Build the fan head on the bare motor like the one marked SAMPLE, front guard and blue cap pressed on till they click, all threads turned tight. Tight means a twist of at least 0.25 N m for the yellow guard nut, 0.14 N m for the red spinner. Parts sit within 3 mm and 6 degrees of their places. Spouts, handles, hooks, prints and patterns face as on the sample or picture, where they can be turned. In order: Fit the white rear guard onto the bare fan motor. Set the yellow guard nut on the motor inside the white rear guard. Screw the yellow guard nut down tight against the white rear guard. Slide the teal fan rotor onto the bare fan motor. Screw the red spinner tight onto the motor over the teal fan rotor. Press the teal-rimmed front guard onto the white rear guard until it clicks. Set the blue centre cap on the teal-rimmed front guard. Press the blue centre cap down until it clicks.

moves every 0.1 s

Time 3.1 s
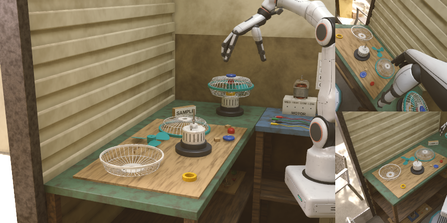C515 R585572725500600500400500499136t521485675i530648677m506649678r482650673l460647646e646535635

R500500499
R495500496t500506501i500494501m500494500r500494500l500496502
R488500492500501500500t500511501i500489501m500488500r500488500l500492504
R477502485500504499500t500511501i500488501m500488500r500488500
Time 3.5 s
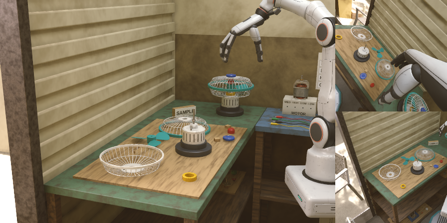C515 R581572723501600500400501501126t521493677i530639678m506641678r482641673l460641649e646535634

R467506480500507498500t500512500i500489500m500488500r500488500
R459511475500512497500t500512500i500489500m500488500r500488500l501497502
R455515472500518496500t500512500i500489500m500488500r500488500l501496502
R455517471500521495500t500513500i500489500m500488500r500488500
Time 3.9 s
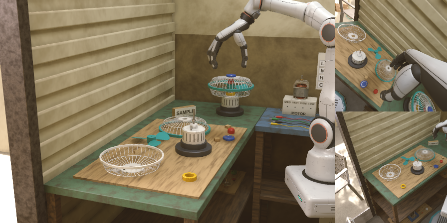C515 R566577714506600499402507518101t521505677i530627678m506628678r482628673l461637651e648535628

R455518473499523495500t500512500i500489500m500488500r500488500l500494503
R456520475499523496500t500511500i500489500m500488500r500488500l500493503
R456523475498524496500t500510500i500489500m500488500r500488500l500491503
R456524474497524496500t500509500i500488500m500488500r500488500l500489502
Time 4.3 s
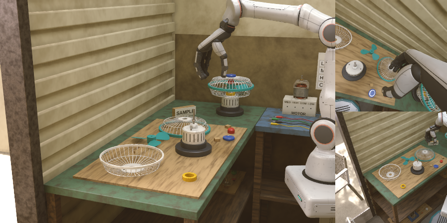C515 R548585702514599493415516550073t521519677i530613678m506613678r482613673l461629654e647535628

R455526474496524496500t500509500i500488500m500488500r500488500l500488501
R455527474496525496500t500509500i500487500m500488500r500489500l500488500
R456528475495525496500t500509500i500494500m500495500r500495500l500490500
R456529475495525497500t500504500m500499500r500496500l500490500
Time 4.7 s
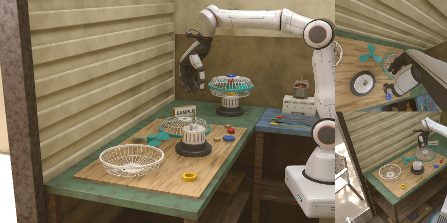C515 R528597690516597480441525576047t521530677i530599678m506599678r482600673l461613655e634537634

R458530476494525497500t501513498i500491498m500495499l500487500
R459529476494525498500t500501500i500498500m500498500l500500499
R459531476493526498500t500504499i500497499l500498500
R460531476493525499500t499497501i500504501l500497500
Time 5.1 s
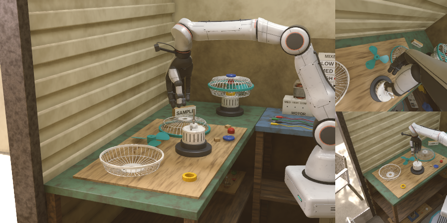C515 R507612677509593465479536591039t522536676i530595678m506597678r482598673l461606655e615543638

R461531476493524500500t500500501i500502500
R461532475493524500500
R462532476493523501500
R463531477494520502500
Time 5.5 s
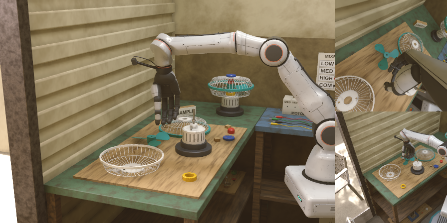C515 R491625667496590456509544589040t521536677i530597678m506597678r482598673l461601655e597553640

R466528478496514502500
R470525480497508501500
R477519485
R485511492
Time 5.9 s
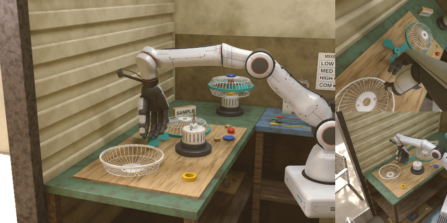C515 R476637658489588453521548585040t522536677i530597678m506597678r482598673l461601655e584564639

R494503497
hold
R502499500500500501500
hold
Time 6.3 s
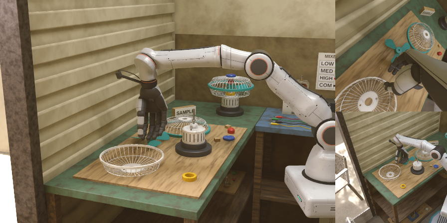C515 R476637657488588453521548585040t522536677i530597678m506597678r482598673l461601655e583565639

hold
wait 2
R501498500
R501497500
hold
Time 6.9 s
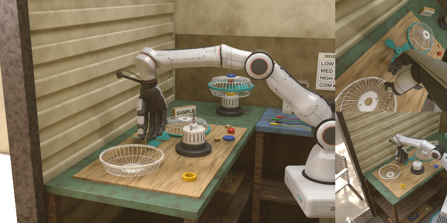C515 R476637658488588453521548585040t522536677i530597678m506597678r482598673l461601655e583565639

hold
hold
R501506496
R501512491
R500517488
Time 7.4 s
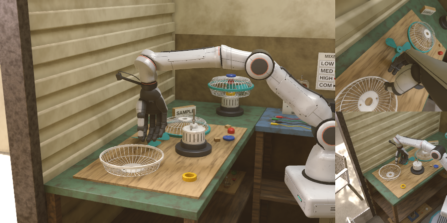C515 R476640656488588453521548585040t522536677i530597678m506597678r482598673l461601655e583564638

R499518488
R499517490
R499514492
R499511494
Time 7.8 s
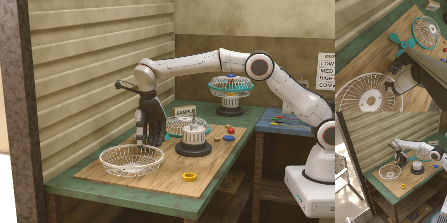C515 R475647651488588453520548585040t522536677i530597678m506597678r482598673l461601655e583565636

R500509495
R500505497
hold
hold
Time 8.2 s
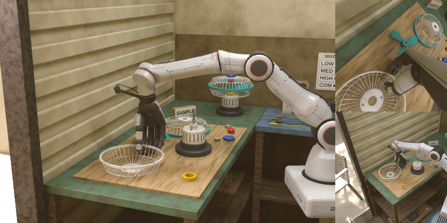C515 R474650650488588453520548585040t522536677i530597678m506597678r482598673l461601655e582565636

hold
Rt500506500i500496500m500495500r500495500l500495500
hold
Rt500506500i500496500m500495500r500495500l500495500
Rt500505500i500496500m500495500r500495500l500494500
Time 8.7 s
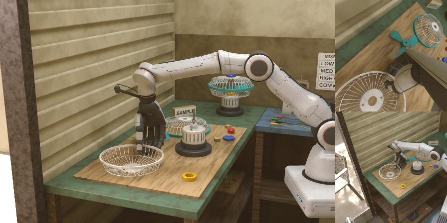C515 R474650650488588453521548585030t522542677i530593678m506593678r482593673l461596655e582565636

Rt500505500i500496500m500495500r500495500l500494500
Rt500505500i500496500m500495500r500495500l500494500
Rt500505500i500496500m500495500r500495500l500494500
Rt499505500i500496500m500495500r500495500l500494500
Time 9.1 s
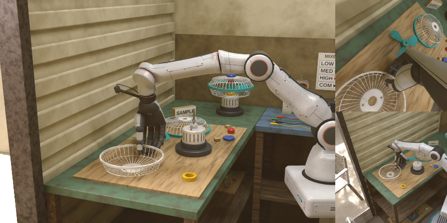C515 R474650650488588453521548585019t522547677i530589678m506587678r482587673l461589655e582565636

Rt499505500i500496500m500495500r500495500l500494500
Rt500506500i500495500m500495500r500495500l500494500
Rt500506500i500495500m500495500r500495500l501494500
Rt500506500i500495500m500495500r500495500l501494500
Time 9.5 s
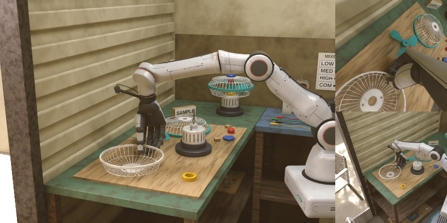C515 R474650650488588453521548585005t521555677i530582678m506580678r482580673l461580655e582565636

Rt500506500i500495500m500494500r500495500
Ri500495500m500494500r500495500
R501495500t500501499i500495500
R501487500i500495500m500499499
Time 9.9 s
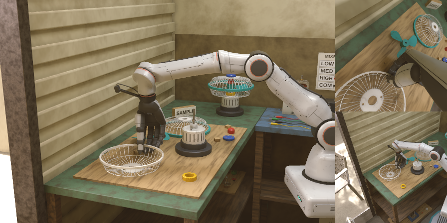C515 R474649650488588453521548585000t521557677i530577678m506575679r482574673l461577655e582565636

R502478501t501513496i500496498m500497498r500496500l500496500
R503472502500499500500t503534487i499487494m501492496
R506464506500495500500t506551475i498478489m501487494
R509453510499491500500t507551472i498472486m501484492
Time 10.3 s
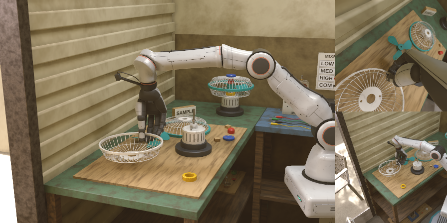C515 R476635652491588453516548586000t522563676i529579678m506575678r482571673l461573655e584564636

R514447515499487500500t506548473i498470485m501483491
R517447519499485500500
R521447524500484500500
R525451527500483500500
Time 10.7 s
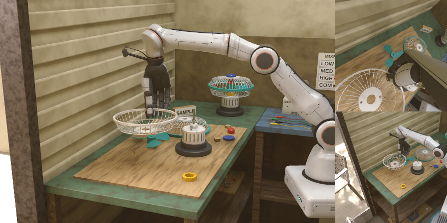C515 R484613661501588453497547588000t522563676i530578678m506575678r482571673l461573655e588560639

R528456530499483500500
R531461534499483500500
R534470537499484500500
R538478540500484500500
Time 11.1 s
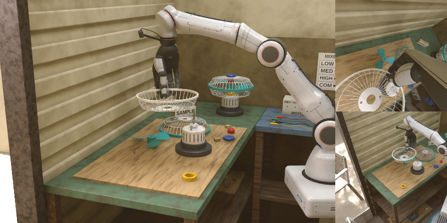C515 R498598676513588454476548585000t522563676i530578678m507575678r482571673l461573655e596555645

R538488540500485500500
R537496539500488499500
R530502531500493499500
R523504523500497500500
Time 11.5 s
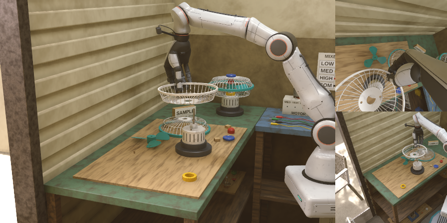C515 R512597692520588457463548580000t522563676i530578678m507575678r482571673l461573655e605549649

R514503513500499500500
hold
R502499500
hold
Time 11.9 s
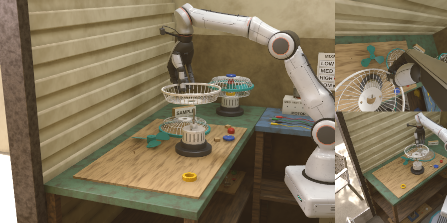C515 R515598694520588457463548580000t522563676i530578678m507575678r482571673l461573655e608548649

hold
R501499499
Rt506546474
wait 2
R502499499
hold
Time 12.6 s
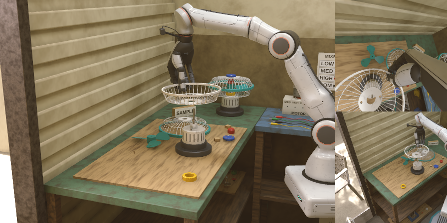C515 R515598694520588457463548580000t522563676i530578678m507575678r482571673l461573655e608548649

R501499499499500500500
R501499499
hold
R502500499
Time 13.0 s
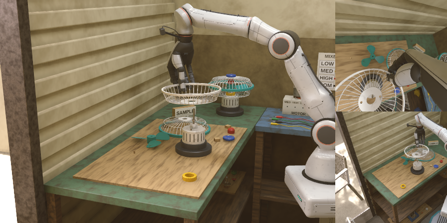C515 R515598694520588456463548579000t522563676i530578678m507575678r482571673l461573655e608548649

R501507500498498500500
R500516500496495500500
R499526501495493499500
R499532500494493499500
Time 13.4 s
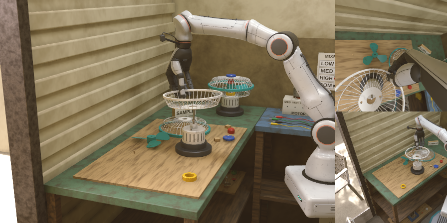C515 R514607694525585454457553574000t522563676i530578678m507575678r482571673l461573655e607549650

R499534500m500482490
R501531500499499500500
R502526499
R501519499
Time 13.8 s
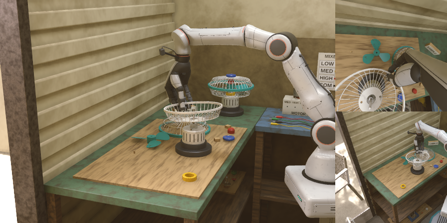C515 R514620694527584452456555571000t522563676i530578678m502574678r482570673l461573655e606550651

R501509499
hold
R501498500
Rt505545475i498469485
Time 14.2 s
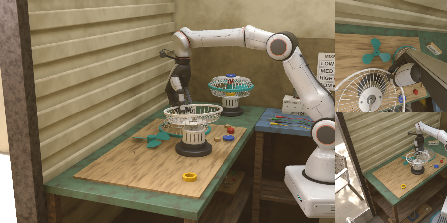C515 R514621694526584452456554571000t522563676i530578678m502574678r482570673l461573655e607549651

hold
hold
R502499499498500501500
R502501499498500502500
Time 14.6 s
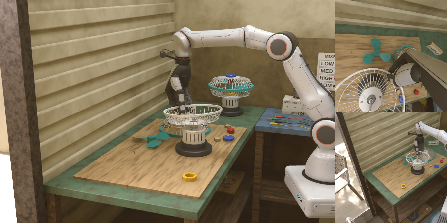C515 R514622694525584451455555571000t521563676i529578678m502574677r482570673l461573655e607549651

R502502500499500502500
R501503500
R502502499
R502500497501500501500t504545475
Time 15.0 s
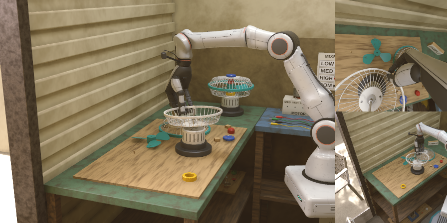C515 R515623694524584451454554571000t521563676i529578678m502574677r482570673l461573655e608549651

R502498497503500502500
R502498497504500502500
R502498498503500501500
R502499498503500501500i499468484m505482490
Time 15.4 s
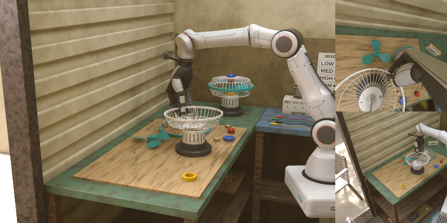C515 R515623693522587455453550573000t521563676i528578678m502574677r482570673l461573655e611547648

R504499500502503501500
R506499501501505501500
R505499500501503501500t503545476
R501499497502499501500
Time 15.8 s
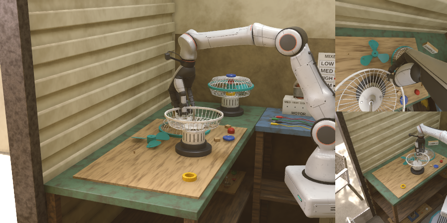C515 R516623693519589457455546576000t521563676i530578678m502574677r482570673l461573655e614545647

R500502497
R500504499
hold
hold
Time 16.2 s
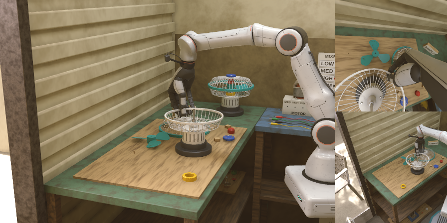C515 R515625693519589459454545576000t521563676i530578678m502574677r482570673l461573655e614545646

hold
Rt500524490i499483493m504490495
R501498500t500499500i500499500m500499500
Ri500501500m499501500r500501500l500501500
R501498500t500499500i500502500m499502500r500502500l500502500
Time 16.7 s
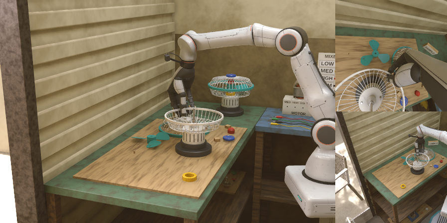C515 R515624693519589458454546576000t522560677i530579679m502574678r482571673l461573655e613545646

R501498500t500499499i500502499m500502499r500503500l500503500
Rt500499499i500502499m500503499r500504500l500504500
R501498500t500490500i500508500m500509500r500510500l500512500
R501497501501500500500t500484500i500513500m502512500r499514500
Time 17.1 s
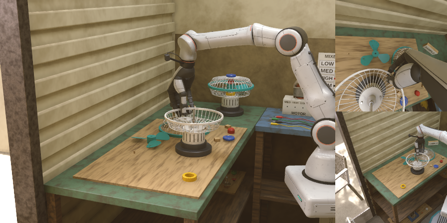C515 R515624693519589458454546576001t522558676i530583678m502579677r482576673l461579655e613545646

R500493502504500502500t500480500i500517500m501514500r499519500l499516500
R499487503507500504500t500481500i500517500m503516500r499522501l500517500
R498478506509500506500t500481501i500517501m502518501r501514500l500515501
R497470508510499506500t500486501i500512501m502515501r501515500l501516500
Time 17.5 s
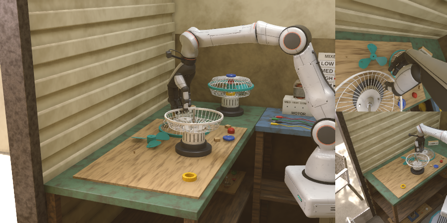C515 R514619695514593466452536580046t522534676i530604678m504599678r481600673l461600656e617543644

R497466501508499504500t500491500i500506500l500512499
R497465490504498502500i500500499l500508499
R498470472502496501500i500498500
R500474456503494501500i500498500
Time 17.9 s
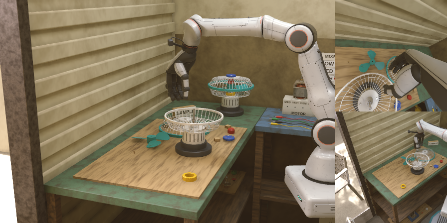C515 R512605692511596474448528581061t521526676i530609678m505608678r482609673l461611655e621540640

R502481445504493502500
R503488441504492502500
R504495439503491502500
R505499439503491502500
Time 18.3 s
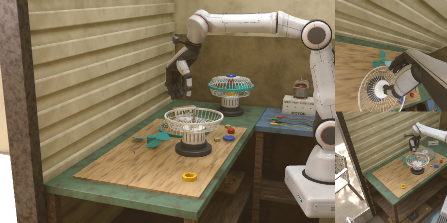C515 R513600670511598481439521577061t521525676i530608678m505608678r482609673l461611655e632537631

R505504441503491502500
R505508442503491502500
R505513441503491503500
R505516443502492503500
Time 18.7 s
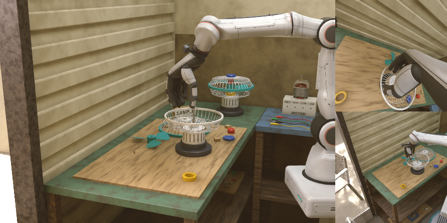C515 R515602644509599489429514569061t521525676i530608678m505608678r482609673l461611655e641535627

R505521445502492503500
R505526447502491503500
R505531450502491503500
R505535453502492503500
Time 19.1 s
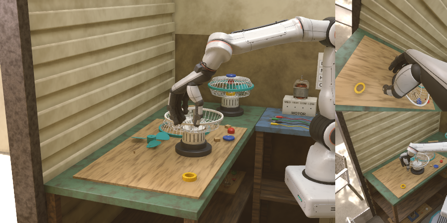C515 R517614618505600496419506558061t522525676i530608678m505608678r482609673l461611655e645535626

R504540458502492503500
R503544463502492503500
R503546470501494503500
R502545478500497502500
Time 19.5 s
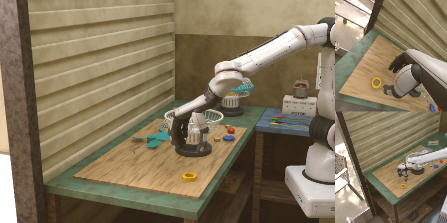C515 R518630603501600501413501549061t522525676i530608678m505608678r482609673l461611655e641535624

R501535487499499501500
R501525493
R501511498
hold
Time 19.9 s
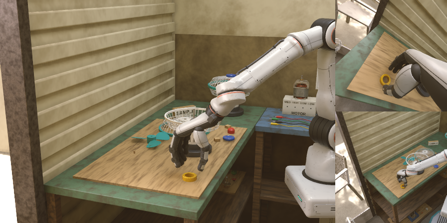C515 R519644597500600501412500548061t522525676i530608678m505608678r482609673l461611655e637536622

hold
hold
hold
R500499502
hold
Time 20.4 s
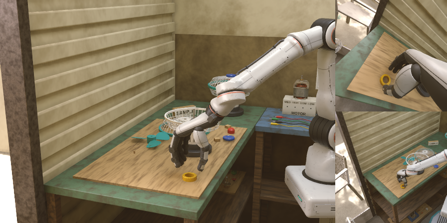C515 R518644597500600500412500548061t522525676i530608678m505608678r482609673l461611655e637536622

R500499502
hold
hold
hold
R500507501
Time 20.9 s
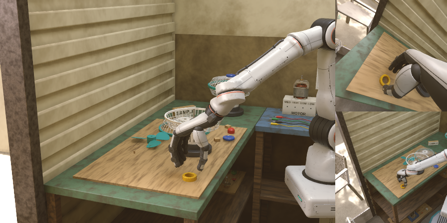C515 R518644597500600500412500548061t522525676i530608678m505608678r482609673l461611655e637536622

R499514501
R500518501
R501516501500499501500
R501513501
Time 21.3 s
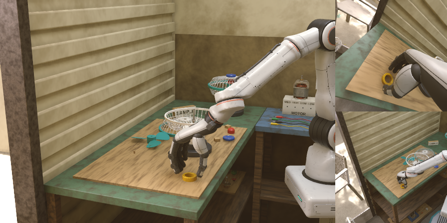C515 R518650598500600500412500548061t522525676i530608678m505608678r482609673l461611655e634536621

R500510500
R501506500
hold
Rm501500500
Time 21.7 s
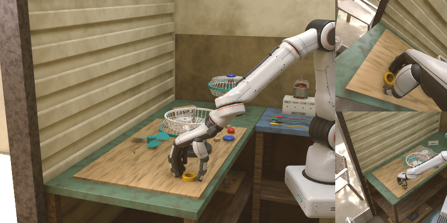C515 R518654597500600500412499547061t522525676i530607678m506607678r482609673l461611655e633537620

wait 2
Rt500504500i500495500m500495500r500495500l500495500
hold
Rt500504500i500495500m500495500r500495500
Rt500504500i500495500m500495500r500494500l500495500
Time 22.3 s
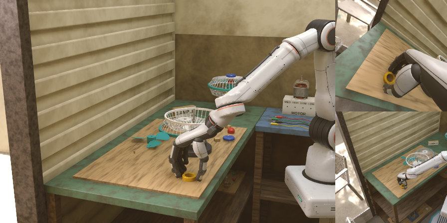C515 R518654597500600500412500547053t522529676i530603678m506603678r482604673l461607655e633537620

Ri500495500m500495500r500494500l500495500
Rt500503500i500495500m500495500r500494500l500495500
Rt500504500i500495500m500495500r500494500l500495500
Ri500495500m500495500r500494500l500495500
